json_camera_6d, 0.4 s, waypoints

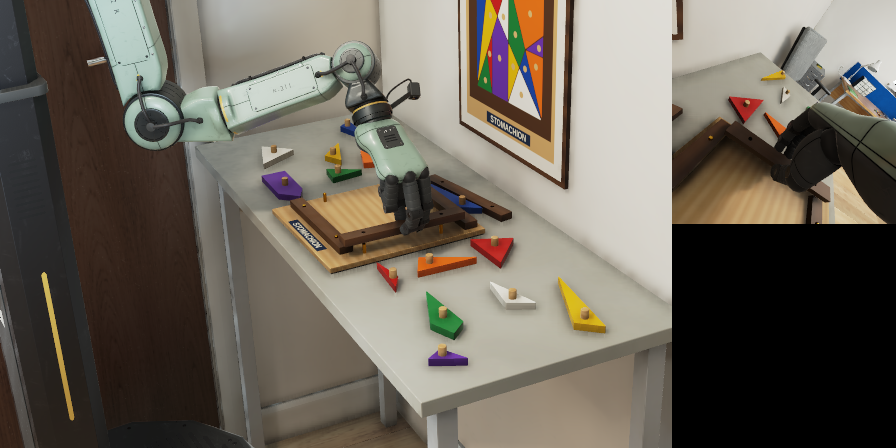R 115 -8 1816, 6 90 43, 40 37 -84, 18, tips 20 36 148, 31 73 150, 9 73 150, -13 51 67. Base. Camera 834, -6 -90 -43
{"arm": {"position": [0.115, -0.008, 1.816], "rotation": [0.914, -0.222, 0.340, 0.401, 0.369, -0.839], "gripper": 0.018, "thumb": [0.020, 0.036, 0.148], "index": [0.031, 0.073, 0.150], "middle": [0.009, 0.073, 0.150], "ring": [-0.013, 0.051, 0.067]}, "base": [0.000, 0.000, 0.000]}

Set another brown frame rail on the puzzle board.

{"arm": {"position": [0.116, 0.002, 1.817], "rotation": [0.914, -0.222, 0.339, 0.401, 0.369, -0.839], "gripper": 0.004, "thumb": [0.023, 0.058, 0.141], "index": [0.029, 0.063, 0.147], "middle": [0.007, 0.062, 0.146], "ring": [-0.013, 0.052, 0.067]}, "base": [0.000, 0.000, 0.000]}
